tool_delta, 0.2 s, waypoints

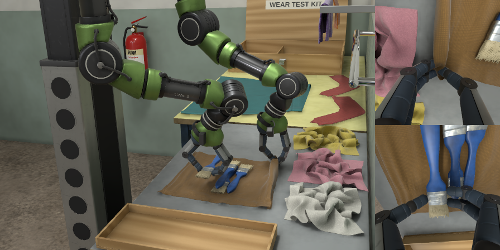R 29 562 1168, -2 100 0, 92 2 -38, 31, tips 0 -25 129, 12 23 130, -12 23 130. L 242 580 1279, 13 99 -4, -94 14 32, 0, tips 0 6 146, 12 -4 147, -12 -6 147. Base. Camera 1405, -2 34 94, 100 5 0

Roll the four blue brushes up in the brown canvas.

R503523499501500500485t500502500i500497499m500497499 L500500500t500476486i500518490m500519490 B500500500
